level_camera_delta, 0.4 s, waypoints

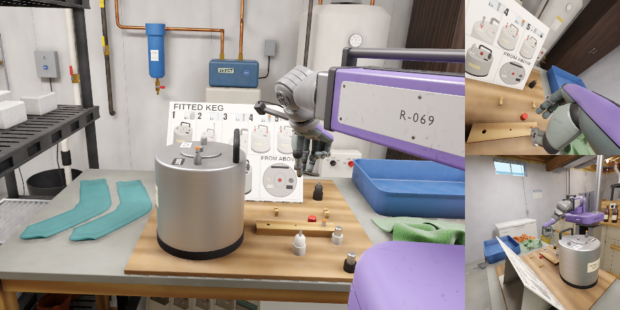R 176 297 788, 0 100 0, 56 0 83, 24, tips 15 28 122, 24 67 123, 6 67 123, -9 31 79, -18 32 70. Base. Camera 490, 1 32 95, 100 -3 0

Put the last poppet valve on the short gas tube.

R567614516500503500501t500499501i500501500m499500500r500500499l500500500 B500500500
